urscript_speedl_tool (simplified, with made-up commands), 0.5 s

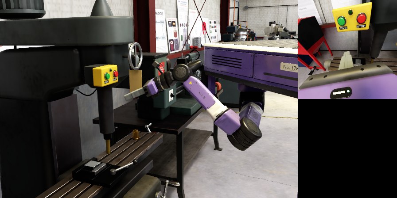R -99 289 1261, -89 40 20, 19 -6 98, 0. Camera 720, -1 23 97, 100 3 0

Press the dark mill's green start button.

speedl(in_tool([0.181, -0.014, -0.005, -0.20, 0.36, 0.19]), a=5)
rq_move(255)
